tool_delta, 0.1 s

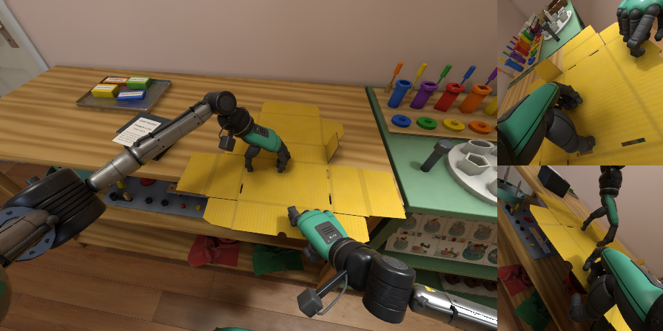R 105 488 224, -12 95 28, -36 -30 88, 29, tips 16 16 107, 16 77 107, 6 43 74, -10 40 66, -22 39 60. L 40 460 410, 1 100 0, -100 1 -2, 64, tips 15 -6 124, 21 -85 125, 4 -84 125, -12 -87 122, -28 -89 109. Base. Head 10 43. Camera 1336, -1 74 67, 100 1 0

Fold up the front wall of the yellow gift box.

R496506505500500500501t500500500i500500500m500500499r500500500l501500500 L500503517499501500498t501498500i500501500m501499500r500500500l500501500 B500500500 E500499
